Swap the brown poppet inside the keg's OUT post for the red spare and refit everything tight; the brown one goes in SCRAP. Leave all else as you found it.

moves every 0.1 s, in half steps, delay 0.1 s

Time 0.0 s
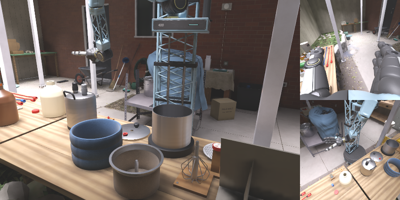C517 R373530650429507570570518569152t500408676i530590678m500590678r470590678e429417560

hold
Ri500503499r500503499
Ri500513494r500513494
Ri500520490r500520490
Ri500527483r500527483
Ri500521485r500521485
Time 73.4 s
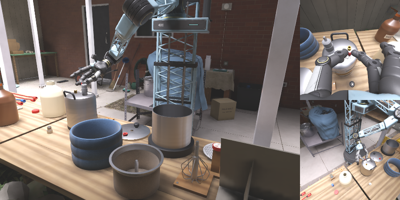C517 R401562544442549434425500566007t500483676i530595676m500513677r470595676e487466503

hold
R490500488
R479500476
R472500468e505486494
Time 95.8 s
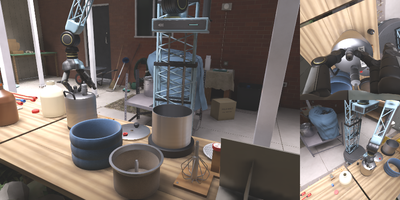C517 R392570534500600500581500558024t500474675i530603673m500521677r470604672e449400537

R502498496500564500500t500499500i500510494m500500501r500503498
R501500498502526501500m500501500
R501500498502488501500i500505497
R499500502500448500500t500499499i500499500m500501499
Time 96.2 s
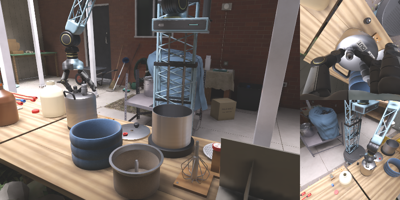C517 R392570533500600500597500525027t500473676i530609670m500523678r470605671e454403531

R498500504498414499500t500499500i500499501m500502500
R498500504500394500500t500497500i500499500m500502500
R499500502500386500500t500498500m500503500r500504498e464480553
R501498498500384500500i500506496r500508495
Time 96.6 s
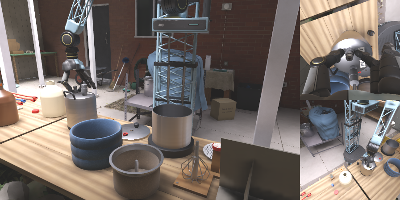C517 R392570534500600501555500583031t500471676i530603673m500525677r470607670e448399539

R499498502498386499500i500516488m500502500r500512492
R499500502498386499500t500503501i500522483m500497501r500515488
R499500502498386499500t500504501
R500498500500402500500t500504500i500512490
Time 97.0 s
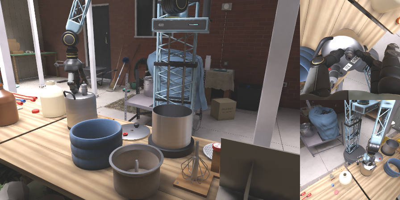C517 R392570534500600500486500599031t500471676i530616665m500525678r470621661e443397547

R500498500500430500500m500497499r500501499
R500500500t500506498i500502498m500492497r500496504
R500500500500508500500t500503500i500505496m500499500r500501500
R500500500500550500500t500504499i500503497m500496499r500500499
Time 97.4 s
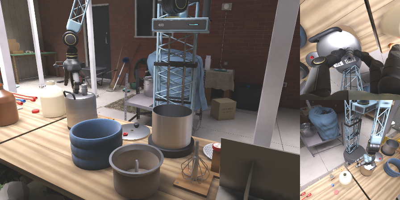C517 R392570534500600500450500587025t500473676i530620661m500522677r470623659e440397553

R502500501500586500500t500508497i500501499m500490497r500498502e516504472
R502500501500608500500t500511496i500495504m500485495r500493506
R502500501500616500500t500509497i500493506m500487496r500492506
R501500498500616500500t500508498i500493505m500490497r500492506
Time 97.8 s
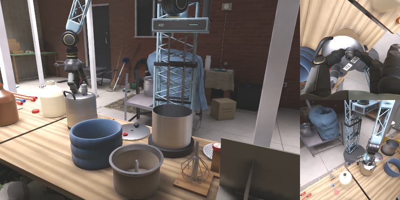C517 R392570534500600500518500598023t500474676i530615665m500520677r470616664e444398545

R501500498500614500500t500507498i500495504m500492497r500493505
R501500498502614501500t500506498i500496503m500492497r500493505
R501500498502612501500t500505499i500495503m500494498r500494504e534518450
R501500498502596501500t500503499i500498501m500496499r500498501
